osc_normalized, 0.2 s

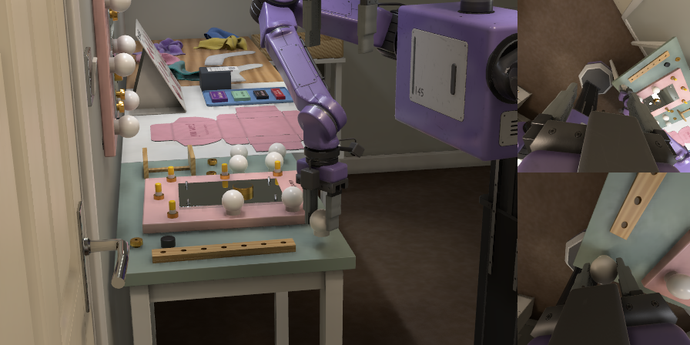R 346 -51 58, 0 0 -100, 43 -90 0, 46. L 420 180 453, 0 0 -100, 46 -89 0, 94. Base. Camera 968 1364 662, -31 -90 -31, -94 33 -2

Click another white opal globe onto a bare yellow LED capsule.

[0.138, -0.121, 0.189, 0.002, 0.000, -0.015, 0.24, 0.000, 0.000, 0.000, 0.000, 0.000, 0.000, -1.00, 0.000, 0.000, 0.000]
